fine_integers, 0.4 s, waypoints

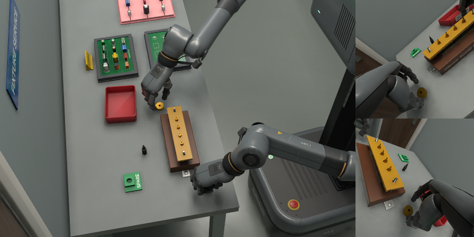R 611 -122 36, 3 1 -100, 88 47 3, 21, tips 17 21 123, 26 73 124, 6 44 75, -13 41 67. L 558 217 36, 4 0 -100, -98 18 -4, 22, tips 17 -20 124, 26 -72 125, 6 -44 75, -13 -40 66. Camera 786 832 1265, -14 -57 -81, -96 28 -3
61057,-12223,3558,16135,26704,326,2109,1688,2083,12335,2594,7328,12443,560,4357,7522,-1313,4064,6707,55760,21652,3581,-19977,23887,-435,2203,1682,-1957,12384,2581,-7213,12491,560,-4408,7490,-1311,-4021,6639

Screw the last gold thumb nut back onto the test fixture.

61087,-12234,1946,16129,26697,329,1433,1690,2573,12339,2576,6843,12442,560,4359,7535,-1315,4064,6718,55740,21680,1846,-19984,23886,-434,1082,1683,-2753,12388,2551,-6388,12493,560,-4407,7478,-1331,-4040,6629
